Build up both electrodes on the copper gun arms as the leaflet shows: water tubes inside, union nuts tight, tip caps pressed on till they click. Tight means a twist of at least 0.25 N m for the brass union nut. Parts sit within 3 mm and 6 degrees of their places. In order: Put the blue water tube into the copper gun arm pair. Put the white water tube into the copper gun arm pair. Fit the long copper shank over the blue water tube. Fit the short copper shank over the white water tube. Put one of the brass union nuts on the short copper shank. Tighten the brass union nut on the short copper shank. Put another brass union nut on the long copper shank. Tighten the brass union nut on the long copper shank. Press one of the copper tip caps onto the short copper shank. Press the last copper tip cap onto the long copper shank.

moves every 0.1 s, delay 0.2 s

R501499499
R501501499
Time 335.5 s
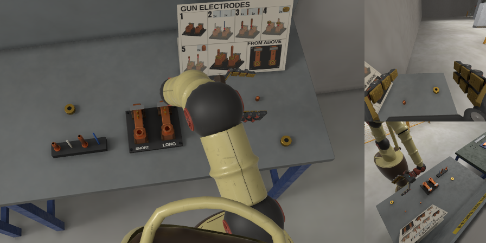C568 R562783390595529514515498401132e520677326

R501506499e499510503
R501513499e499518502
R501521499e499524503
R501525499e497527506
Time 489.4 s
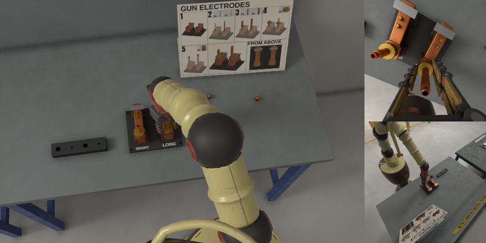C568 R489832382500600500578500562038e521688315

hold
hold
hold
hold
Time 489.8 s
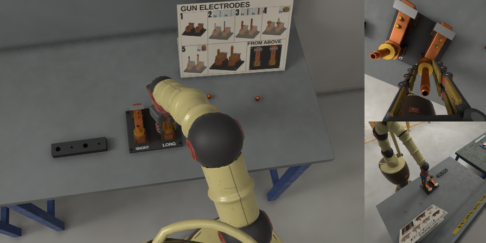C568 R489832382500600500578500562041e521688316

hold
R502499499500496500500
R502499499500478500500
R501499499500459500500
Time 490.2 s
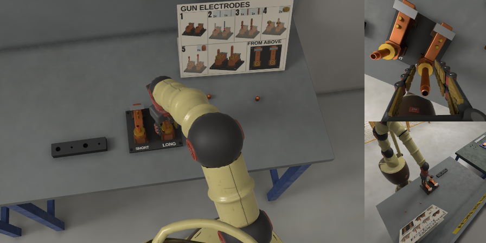C568 R489832382500600500578500562050e521688316

R501498499500449500500
R501498499500446500500
R501498500500446500500
R501499500500446500500
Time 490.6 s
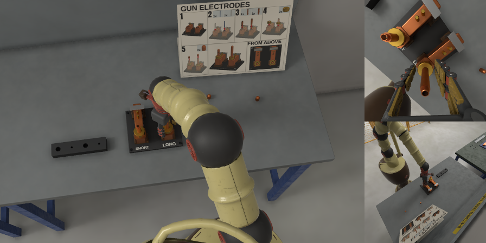C568 R489832382500600500539500592050e521688315

R502499500500446500500
R502499499500447501500
R501498499500447501500
R501498499500446500500
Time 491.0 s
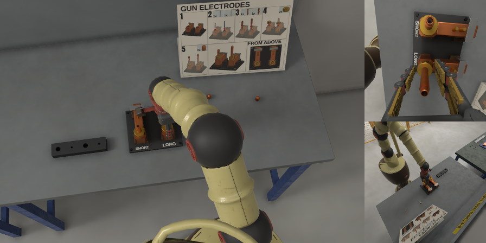C568 R489832382501600501463500593050e521688315

R501498500500446500500
R501498500500446500500
R501498499500447500500
R502498499500447500500
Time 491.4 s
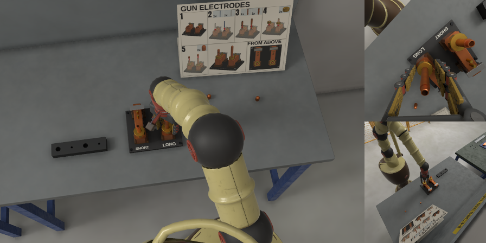C568 R489832382500600500408500540050e521688315

R502499499500446500500
R501499500500446500500
R501499500500446500500
R501498499500447500500
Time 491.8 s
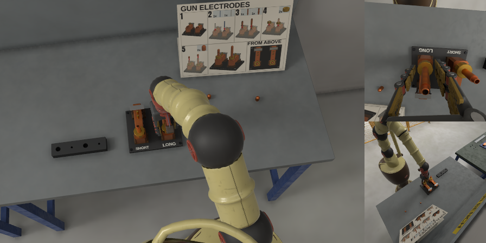C568 R489832382500600500407500464050e521689315

R501498499500447500500
R501498499500446500500
R502499499500446500500
R502499499500446500500
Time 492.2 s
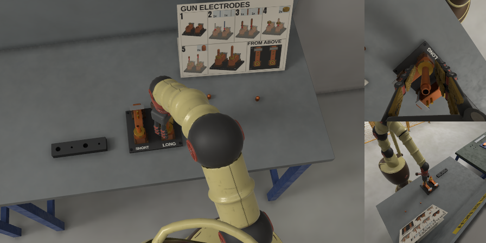C568 R489832382500600500458500409050e521689315

R501499500500447500500
R501498500500447500500
R501498499500446500500
R501498499500446500500
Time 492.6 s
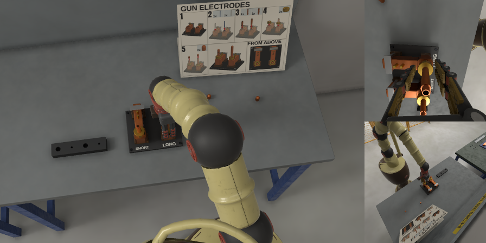C568 R489832382501600500526500403050e521689315

R501499499500446500500
R501499500500447501500
R501498500500447501500
R502498500500450500500
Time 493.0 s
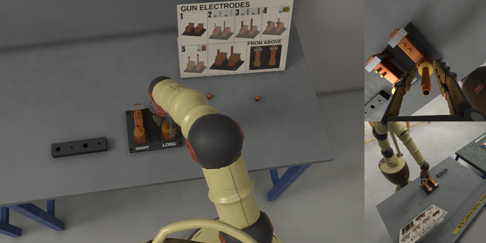C568 R489832382501600500591499458050e521689315

R502498499500468500500
R501499499500487500500
hold
hold
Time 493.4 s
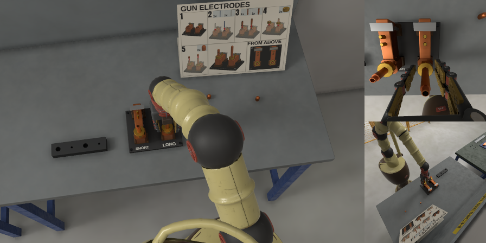C568 R489832382501600500598499522050e521689315

R501498499500501500478
hold
hold
hold
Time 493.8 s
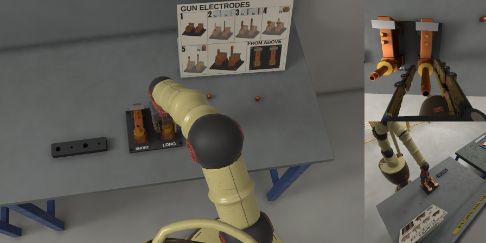C568 R489832382501600500597499524050e521689315

hold
hold
hold
hold
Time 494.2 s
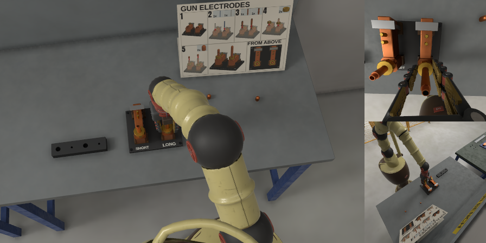C568 R489832382501600500597499524038e521689315

R501498500500504500500
R501498500500522500500
R501499500500541500500
R501499500500551500500
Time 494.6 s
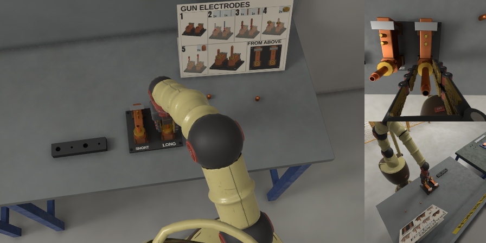C568 R489832382501600500598499519038e521689315

R501499500501554500500
R501499499501554500500
R501499499500554500500
R501499500500554501500
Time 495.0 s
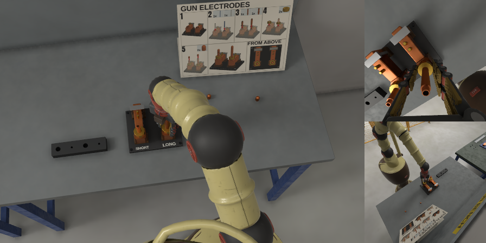C568 R489832382501600500590499456038e521689315

R501499500500554501500
R501499500500554500500
R500499500501554500500
R500499500501554500500
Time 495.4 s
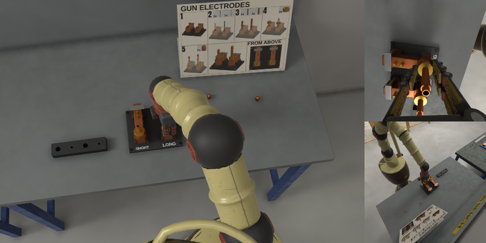C568 R489832382501600500533499406038e521689315

R500499500501554500500
R500499500501554500500
R500499500501554500500
R500498500501554500500
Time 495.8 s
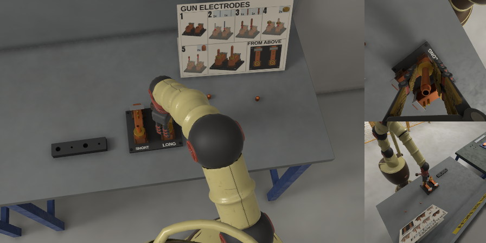C568 R489832382501600499457500410038e521689315

R500498500501554500500
R500498500501554500500
R500498500501554500500
R500498500501554500500
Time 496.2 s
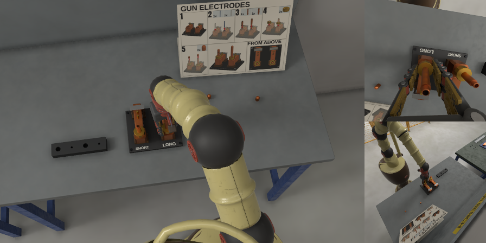C568 R489832382500600499403500475038e521689315

R500498500501554500500
R500498500501553499500
R500498500500553499500
R500498500500554500500
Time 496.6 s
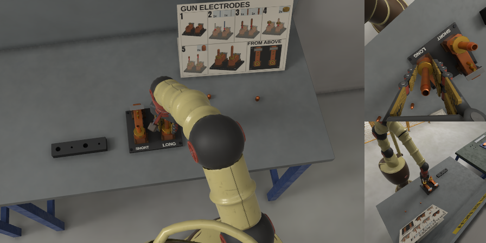C568 R489832382500600500414500551038e522689315

R501498500500554500500
R501498500500554500500
R501498500500554500500
R501498500500554500500
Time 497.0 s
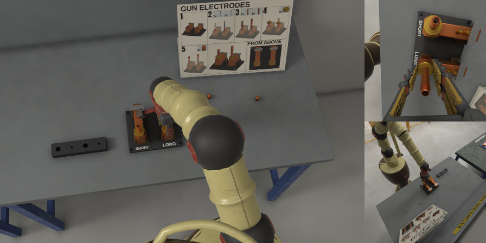C568 R489832382500600500465500594038e521689315

R501498500500554500500
R501498500500554500500
R501498500500550500500
R501498500500532500500
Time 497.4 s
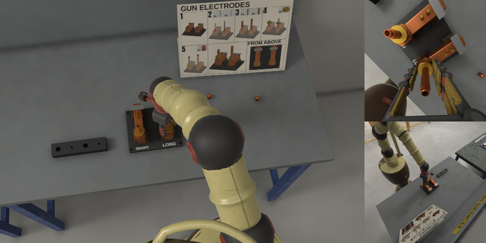C568 R489832382500600500550500587038e521689315

R501498500500513500500
hold
hold
R501498500500499500512
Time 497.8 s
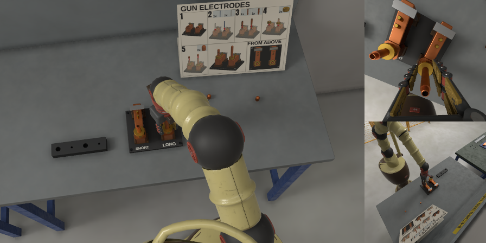C568 R489832382500600500579500561038e521689315

hold
hold
hold
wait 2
R501499499500496500500
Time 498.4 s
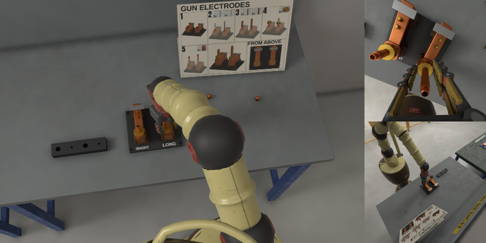C568 R489832382500600500579500562045e521689315

R501499499500478500500
R501499499500459500500
R502498499500449500500
R502498499500446500500
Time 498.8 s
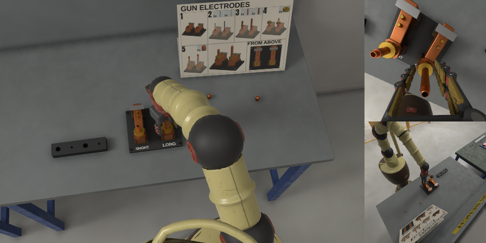C568 R489832382500600500570500571050e521689315

R502498499500446500500
R501499499500446500500
R501499500500446501500
R501499500500446501500
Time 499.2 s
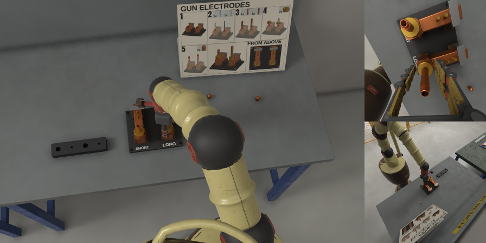C568 R489832382501600500502500600050e521689315

R501498500500447500500
R501498499500447500500
R501498499500446500500
R502498499500446500500
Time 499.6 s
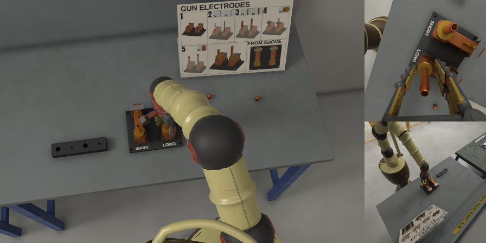C568 R489832382500600500431500573050e522690315

R502498500500446500500
R501499500500446500500
R501499499500446500500
R501499499500446500500
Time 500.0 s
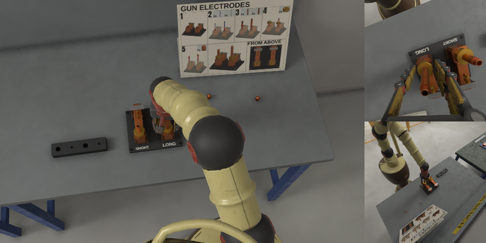C568 R489832382500600500400500503050e522689315

R501498499500447500500
R501498500500447500500
R501498500500446500500
R502499500500446500500
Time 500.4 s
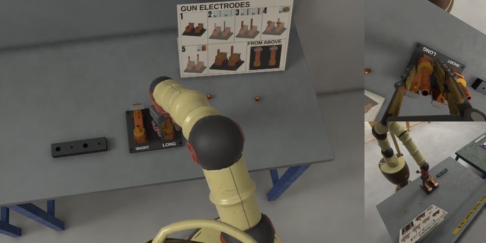C568 R489832382500600500427500432050e521690315

R501499499500446500500
R501499499500446500500
R501498499500446500500
R501498500500447500500
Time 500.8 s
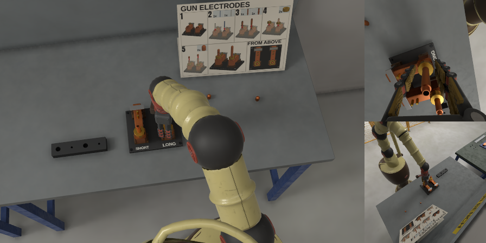C568 R489832382501600500496500400050e521690315

R501498500500447500500
R502499499500446500500
R502499499500446500500
R501498499500446500500
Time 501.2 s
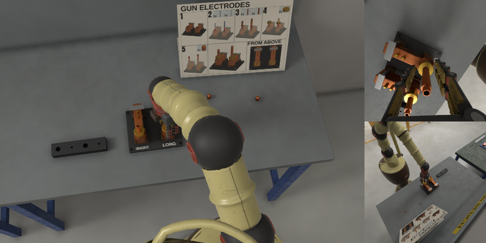C568 R489832382501600500567499426050e521690315

R501498499500446500500
R501498499500450500500
R501499500499468501500
R501498500
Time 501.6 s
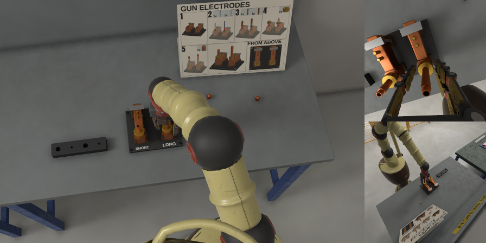C568 R489832382501600501600499496050e521690314

R502499500500498500500
hold
hold
R501498499500501500478
